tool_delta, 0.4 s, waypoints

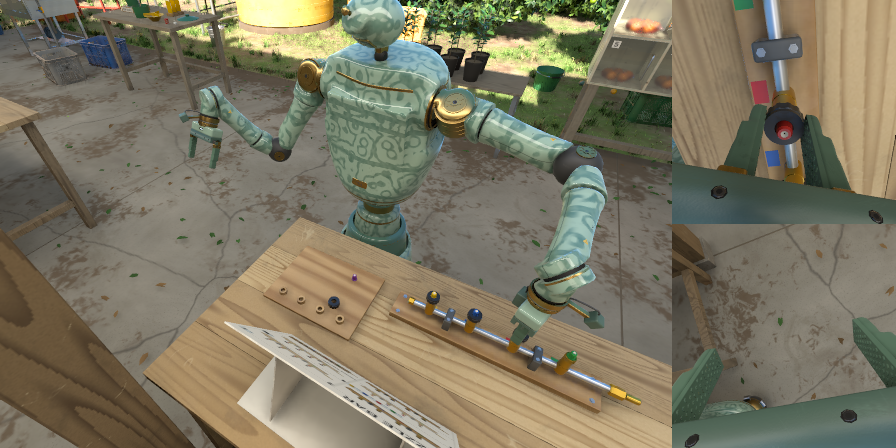R -477 649 1062, -29 88 -39, -80 0 60, 110. L 407 689 404, 0 100 0, -77 0 -64, 30. Base. Camera 791, 0 67 74, 100 0 0

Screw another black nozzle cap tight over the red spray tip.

R500500500 L500501499499500604494 B500500500
